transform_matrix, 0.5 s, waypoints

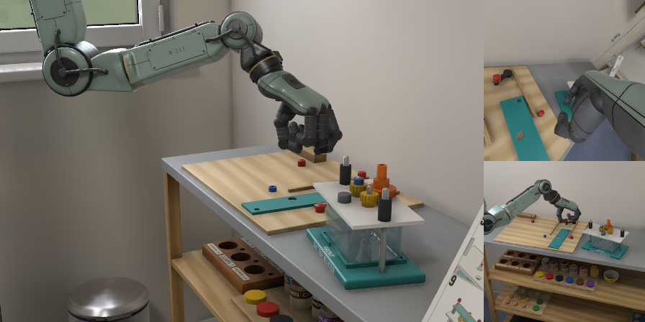R 524 -280 127, 3 -5 -100, 58 -82 6, 12, tips 22 34 129, 24 79 130, 8 52 89, -13 48 80. Camera 3 -1412 477, 31 91 -28, 94 -33 -1
matrix: 0.817 0.576 0.029 0.524 0.577 -0.816 -0.047 -0.280 -0.003 0.055 -0.998 0.127; gripper: 0.012; thumb: 0.022 0.034 0.129; index: 0.024 0.079 0.130; middle: 0.008 0.052 0.089; ring: -0.013 0.048 0.080

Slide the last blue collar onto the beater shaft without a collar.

matrix: 0.361 0.931 0.052 0.520 0.933 -0.360 -0.019 -0.191 0.001 0.055 -0.998 0.080; middle: 0.008 0.052 0.090
